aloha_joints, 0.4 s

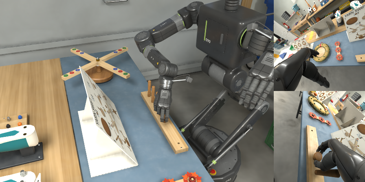R joints 70 12 -88 97 42 -61 43, 431 117 52, 0 0 -100, 67 74 0, 28, tips 15 25 124, 24 68 125, 6 68 125, -10 40 60, -21 40 54. L joints 102 92 -59 115 83 -97 37, 362 464 384, 0 0 -100, -96 -29 0, 96, tips 15 12 123, 21 -106 124, 4 -106 125, -13 -107 122, -28 -104 102. Torso joints 262. Base. Camera 990 866 852, -39 -72 -58, -88 47 0
[1.787, 1.598, -1.033, 2.016, 1.445, -1.690, 0.650, 1.00, 0.015, 0.012, 0.123, 0.021, -0.106, 0.124, 0.004, -0.106, 0.125, -0.013, -0.107, 0.122, -0.028, -0.104, 0.102, 1.216, 0.211, -1.536, 1.694, 0.735, -1.060, 0.753, 0.29, 0.015, 0.025, 0.124, 0.024, 0.068, 0.125, 0.006, 0.068, 0.125, -0.010, 0.040, 0.060, -0.021, 0.040, 0.054, 0.262, 0.000, 0.000, 0.000]

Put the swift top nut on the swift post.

[1.787, 1.598, -1.034, 2.015, 1.444, -1.689, 0.650, 1.00, 0.015, 0.012, 0.123, 0.021, -0.106, 0.124, 0.004, -0.106, 0.125, -0.013, -0.107, 0.122, -0.028, -0.104, 0.102, 1.241, 0.213, -1.516, 1.717, 0.763, -1.091, 0.752, 0.14, 0.017, 0.042, 0.120, 0.023, 0.060, 0.123, 0.005, 0.060, 0.122, -0.010, 0.041, 0.057, -0.021, 0.040, 0.052, 0.262, 0.000, 0.000, 0.000]
